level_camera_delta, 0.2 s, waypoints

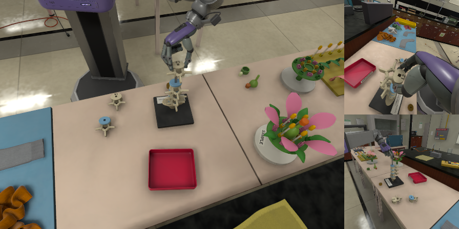R 44 486 489, 8 91 -40, -98 0 -19, 36, tips 15 18 122, 24 69 123, 6 69 123, -9 29 70, -16 31 60. Base. Camera 1551, 5 86 51, 100 -6 0

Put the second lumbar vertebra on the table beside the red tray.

R496467493500500500485t501517497i498489498m500488496r500500496l500500498 B500500500
